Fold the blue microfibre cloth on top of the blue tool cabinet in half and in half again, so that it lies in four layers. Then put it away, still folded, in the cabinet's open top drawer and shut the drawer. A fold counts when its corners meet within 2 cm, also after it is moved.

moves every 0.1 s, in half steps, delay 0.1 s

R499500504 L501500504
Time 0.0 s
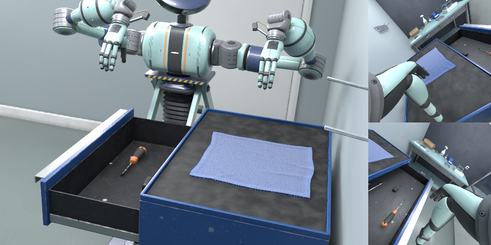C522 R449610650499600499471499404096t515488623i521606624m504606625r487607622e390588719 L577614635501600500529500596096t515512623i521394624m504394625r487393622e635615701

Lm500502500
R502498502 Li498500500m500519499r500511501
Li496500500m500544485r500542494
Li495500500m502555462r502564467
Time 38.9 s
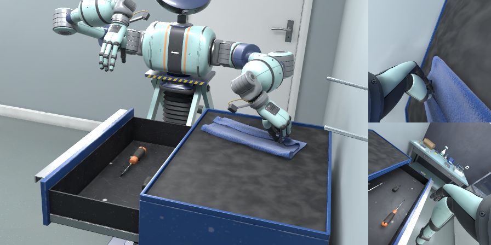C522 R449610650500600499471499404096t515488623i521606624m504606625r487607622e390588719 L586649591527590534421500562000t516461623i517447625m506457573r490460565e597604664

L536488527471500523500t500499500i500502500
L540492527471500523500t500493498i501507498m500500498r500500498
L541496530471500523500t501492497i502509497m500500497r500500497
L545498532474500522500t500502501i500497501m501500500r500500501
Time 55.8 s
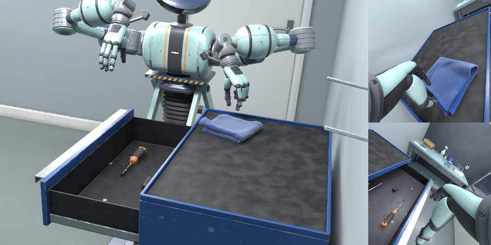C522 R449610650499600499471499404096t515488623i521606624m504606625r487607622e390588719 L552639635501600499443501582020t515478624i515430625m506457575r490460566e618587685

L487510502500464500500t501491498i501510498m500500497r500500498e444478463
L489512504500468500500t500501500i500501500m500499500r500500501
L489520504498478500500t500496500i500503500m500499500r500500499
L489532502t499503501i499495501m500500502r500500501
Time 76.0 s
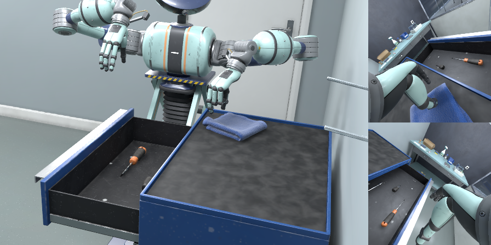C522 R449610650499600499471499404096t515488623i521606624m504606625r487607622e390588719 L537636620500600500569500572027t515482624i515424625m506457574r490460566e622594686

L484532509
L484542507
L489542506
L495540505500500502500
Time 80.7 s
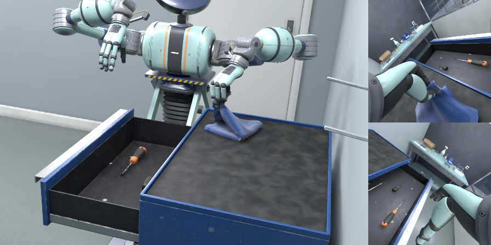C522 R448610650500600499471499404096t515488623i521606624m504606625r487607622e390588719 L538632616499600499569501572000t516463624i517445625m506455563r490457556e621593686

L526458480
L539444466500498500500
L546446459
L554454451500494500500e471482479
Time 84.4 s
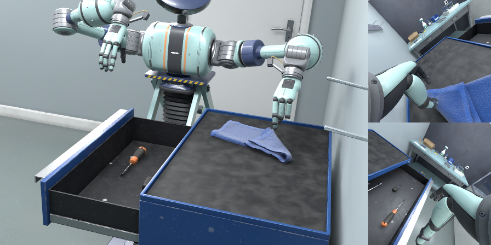C522 R448610650499600499471499404096t515488623i521606624m504606625r487607622e390588719 L579630580498600495535506594027t515483624i516424625m506457574r490460566e619595682

L476480555504462499500
L476488555504462501500
L479494549502462500500
L482500544502462500500
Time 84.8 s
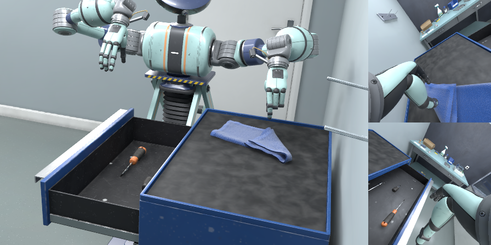C522 R448610650500600499471499404096t515488623i521606624m504606625r487607622e390588719 L574626591500600497508503600027t515483624i516424625m506457574r490460566e622592687

L480502545502462500500
L477504547502464500500
L477504549502464500500
L477504549502464500500
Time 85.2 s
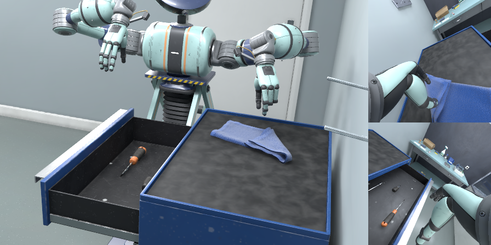C522 R448610650499600499471499404096t515488623i521606624m504606625r487607622e390588719 L569627600500600498481502598027t515483624i516424625m506457574r490460566e622591688

L477506549502462500500
L477506549500462500500
L475506548500464502500
L475504548502464502500
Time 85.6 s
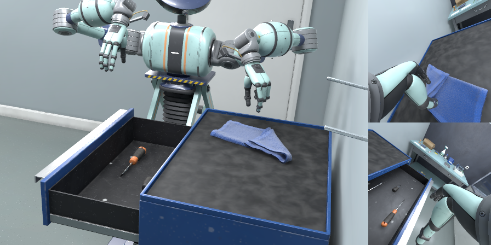C522 R448610650499600499471499404096t515488623i521606624m504606625r487607622e390588719 L564629610501600498455502589027t515483624i516424625m506457574r490460566e620587687

L477504547502462500500
L480504545502464500500
L483504540502470500500
L486504530502478500500
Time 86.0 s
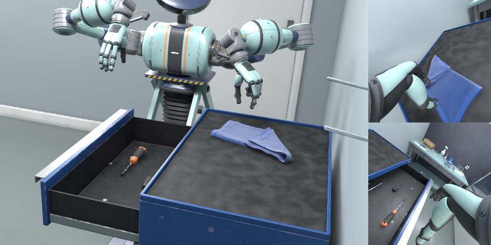C522 R448610650500600499471499404096t515488623i521606624m504606625r487607622e390588719 L559630620500600499431501573027t515483624i516424625m506457574r490460566e614583684

L493500517500488500500
hold
L501498504
hold
Lt500497500i500502500
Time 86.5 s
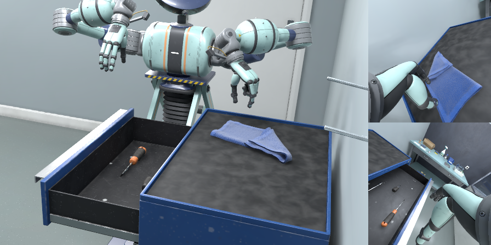C522 R449610650499600499471499404096t515488623i521606624m504606625r487607622e390588719 L558630622500600499427501569027t515483624i516424625m506457574r490460566e612582683

L504500501503508494500t500494500i500505500
L506502501504516489500
L508506501505522485500t500495500i500505500e484494489
L510508500504526480500t500496500i500505500
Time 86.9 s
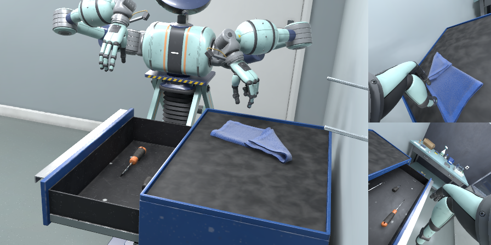C522 R448610650500600499471499404096t515488623i521606624m504606625r487607622e390588719 L559631622506600501433503574020t515478624i516428626m506457574r490460566e612582683

L512506500504530478500t500496500i500505500
L512508502506530479500t500496500i500505500
L512508500506528479500t500496500i500505500
L512508500506528479500t500496500i500505500
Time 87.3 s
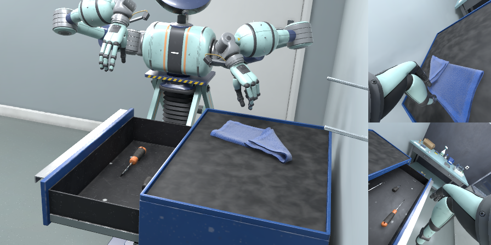C522 R448610650500600499471499404096t515488623i521606624m504606625r487607622e390588719 L562633621522598502451509587013t515473624i516434626m506457574r490460566e613582684

L512508502506530479500t500495500i500505500
L512508502506530479500t500496500i500506500
L512508502504530478500t499495500i500506500
L510508502504530478500t499495500
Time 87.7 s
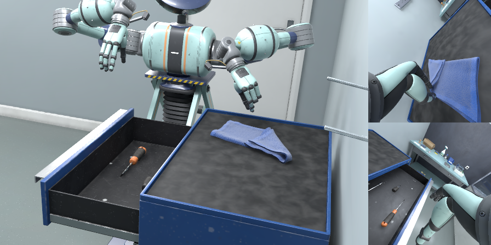C522 R448610650500600499471499404096t515488623i521606624m504606625r487607622e390588719 L565635621537593500473511596004t515468625i516441626m506457574r490460566e615583684

L512508502506530479500t500497500i500502500e498516489
L512508502506528479500t501495498i501505498
L512510502506528479500t500498500i500500499
L512510502506530479500i500499500e501516492
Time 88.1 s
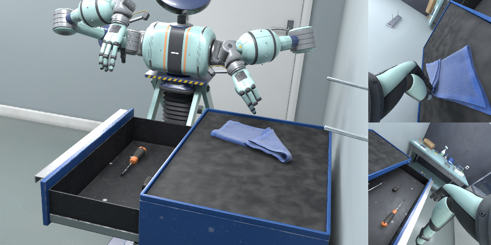C522 R448610650500600499471499404096t515488623i521606624m504606625r487607622e390588719 L567637620551586493496510599000t515462624i516446625m506457574r490460566e617586685

L512510502506530479500e506526491
L509510504506530479500e504524491
L509510504505528481500e501522492
L509510504504528480500e503522494
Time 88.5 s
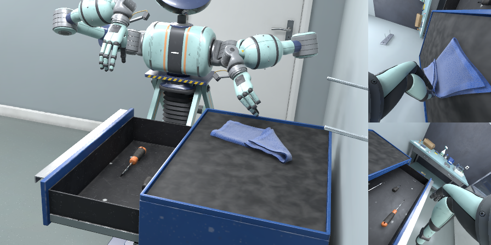C522 R449610650499600499471499404096t515488623i521606624m504606625r487607622e390588719 L570639620561577484520504598000t515463625i516444625m506456574r490460566e621591686

L512518500501526482500e505526495
L515526497501522486500e505530495
L517542495499520486500e505540493
L518550493494520487500e505542495
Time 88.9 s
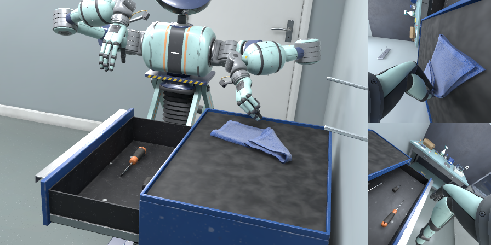C522 R448610650500600499471499404096t515488623i521606624m504606625r487607622e390588719 L572643619567570473537500593000t515463625i516444625m506456574r490460566e625598688

L515540484496514491500e503534492
L514524476497508493500
L510510467
L505500460498498500500
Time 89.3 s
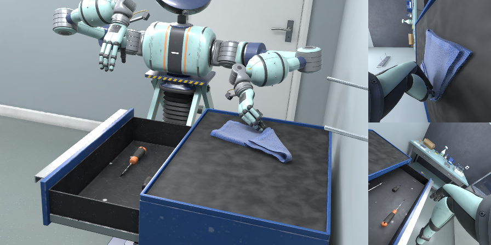C522 R449610650499600499471499404096t515488623i521606624m504606625r487607622e390588719 L575651614569564466545499589000t515463625i516444625m506456574r490460566e628606690

L500496455500492500500
L496498455500490500500
L496496457500490500500
L497496463500492502500
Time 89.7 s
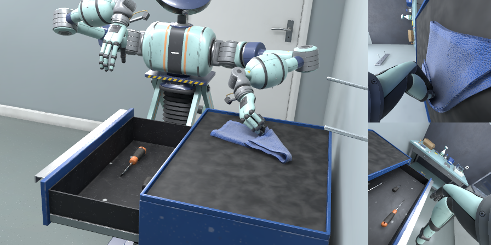C522 R448610650499600499471499404096t515488623i521606624m504606625r487607622e390588719 L575651604571564470540499592000t515463625i516444625m506456574r490460566e623604685

L498496477
hold
hold
hold
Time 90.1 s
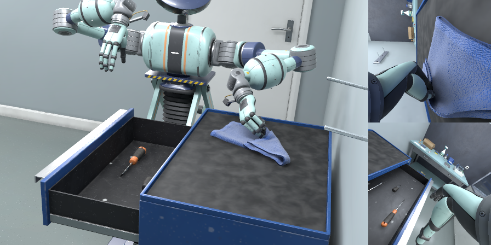C522 R448610650499600499471499404096t515488623i521606624m504606625r487607622e390588719 L575650600571564472538499593000t515462625i516444625m506456574r490460566e620603681

hold
L498494487498494498500e466486472
L497488471497490495500
L498480465497486495500
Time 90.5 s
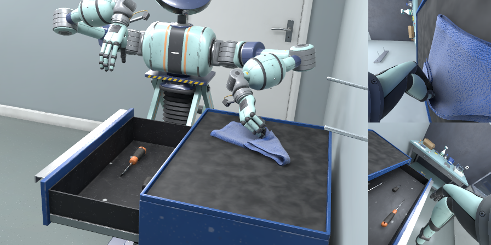C522 R449610650499600499471499404096t515488623i521606624m504606625r487607622e390588719 L575650598572563473535500594000t515462625i516444625m506456574r490460566e619602680

L504478468499484496500
L513470472498480498500
L525464476498476500500
L534464482500476502500
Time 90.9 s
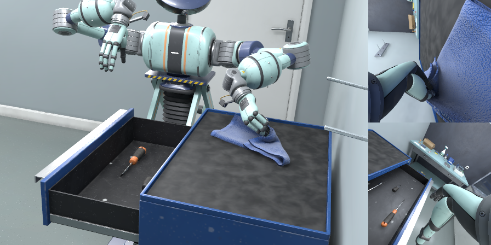C522 R448610650500600499471499404096t515488623i521606624m504606625r487607622e390588719 L577645591577561482522500597000t515463625i516444625m506456574r490460566e611599675

L539466487501478504500
L548470494500482510500e489492494
L555474500499484514500
L561482501499486518500
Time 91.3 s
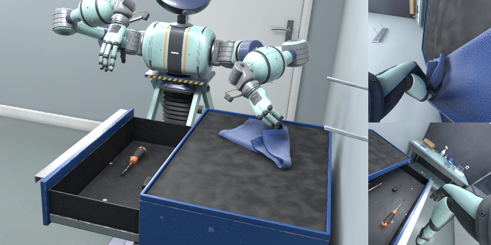C522 R448610650500600499471499404096t515488623i521606624m504606625r487607622e390588719 L587638588575567495506500600000t515462625i516444625m506456574r490460566e612596675

L563490501500488522500
L567500502501490529500
L569508502500490533500
L571512503500490535500
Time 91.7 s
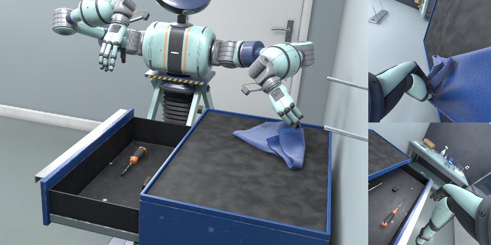C522 R448610650500600499471499404096t515488623i521606624m504606625r487607622e390588719 L598638588562578501499500600000t515462625i516444625m506456574r490460566e617599680

L567510502498490536500t500502500i500498500
L555496502496486534500t500505500i499495500
L534480504497482528500t500509500i499492500e493494495
L511458506495478526500t500513500i499489500e480478484
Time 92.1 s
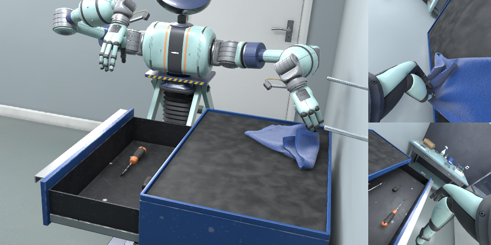C522 R449610650499600499471499404096t515488623i521606624m504606625r487607622e390588719 L610639588541591504489501599001t515465624i516441625m506456574r490460566e625603686

L495442507496474524500t500513500i499488500
L479442513494472521500t500512500i500489500
L467452516495470519500i500493500
L453472524493468517500t500503500
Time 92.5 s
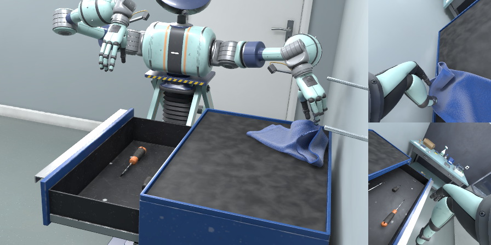C522 R448610650500600499471499404096t515488623i521606624m504606625r487607622e390588719 L607629590524597506470501595023t515480625i515428625m506456574r490460566e623600686

L440488530492464513500
L427502536492464509500
L416506540494466509500e460484464
L411510543494464511500e456480464
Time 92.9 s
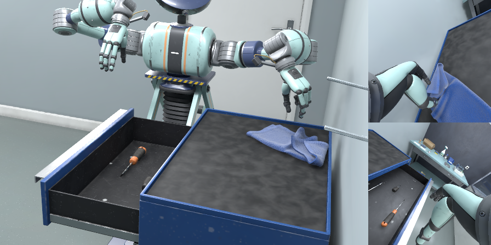C522 R449610650499600499471499404096t515488623i521606624m504606625r487607622e390588719 L591627596512599505444502583025t515481624i515426625m506456574r490460566e620597683

L413510541492464511500e452484461
L413510541492464511500e447484458
L416508540492466509500
L431506534495472507500
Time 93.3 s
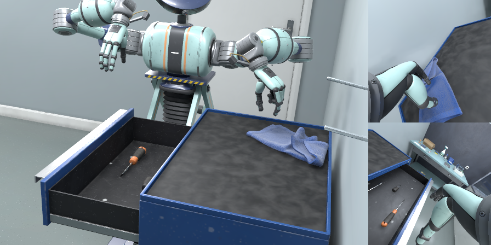C522 R449610650499600499471499404096t515488623i521606624m504606625r487607622e390588719 L572630604504600502425502566025t515481624i515426625m506456574r490460566e613593678

L449506525497478508500e453486469
L475502516e465486480
L493498507500496502500
L501498504
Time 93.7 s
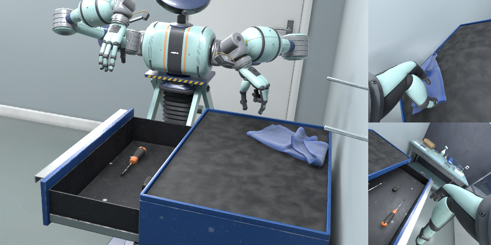C522 R448610650500600499471499404096t515488623i521606624m504606625r487607622e390588719 L565630607501600500418501558025t515481624i515426625m506456574r490460566e609591675

hold
L505498505t500497500i500501500
L519500518500504500500t500493500i500505500
L537504533500508500500t500490500i500508500
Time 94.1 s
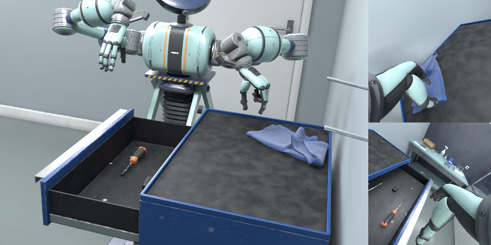C522 R448611650500600499471499404096t515488623i521606624m504606625r487607622e390588719 L566631608501600500419501559022t515479625i515427625m506456574r490460566e611592677

L558508549500512500500t500495500i500510500
L571510559498514500500t500496500i500504500
L576510564500516500500t500496500i500505500
L575510566500516500500t500496499i500503499
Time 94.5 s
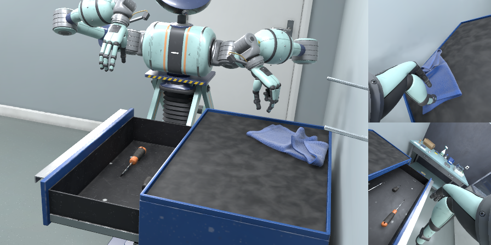C522 R449610650500600499471499404096t515488623i521606624m504606625r487607622e390588719 L577633618501600499424502565012t515472625i515435625m506457574r490460566e621597685

L576512564500516500500t500499500i500501500
L572512562500514500500t500500499i500501500
L560508551502512500500t500495499i500505499m500500499r500500499
L544506538502510500500t500499500i499500500m500500501r500501500
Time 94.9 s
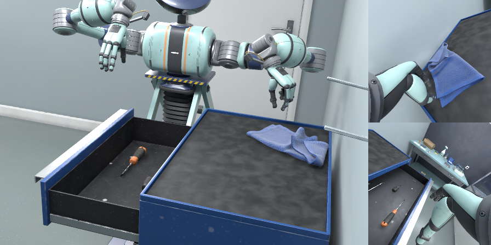C522 R449610650499600499471499404096t515488623i521606624m504606625r487607622e390588719 L594636632501600499433501574007t515469624i516438625m506457574r490459566e637612705

L523502520t500498500i500502500m500500501
Lt500494499i501506499m500500498r500500498
Lt500500501i500501500m499500500r500499500
Lt500502501i500497501
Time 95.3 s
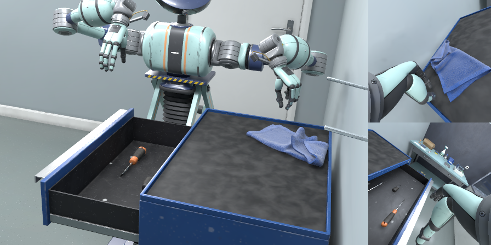C522 R448610650500600499471499404096t515488623i521606624m504606625r487607622e390588719 L597636634501600499434501576000t515464623i516443624m506457573r490460564e639614708

L500502500i499495501m500500501r500500502
L495518483500506500500
L490534464500512500500
L487548457500514500500
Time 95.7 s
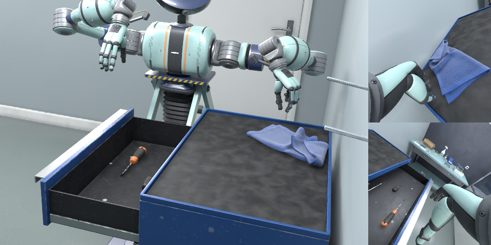C522 R449610650499600499471499404096t515488623i521606624m504606625r487607622e390588719 L596639631501600499437501577006t515468625i515438625m506456574r490460566e639614708

L489552461500514500500
L494550477
L497540491
L500522500
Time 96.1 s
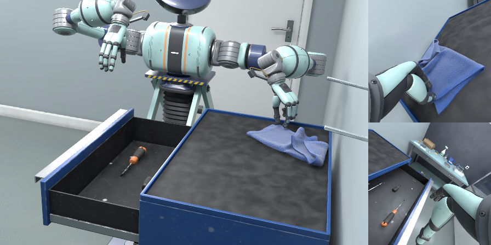C522 R448610650500600499471499404096t515488623i521606624m504606625r487607622e390588719 L594649624501600500443501582006t515468625i515438625m506456574r490460566e638614705

hold
L501500504
Lt500501500i500499500
L502500502t500498500i500501500
L502500500
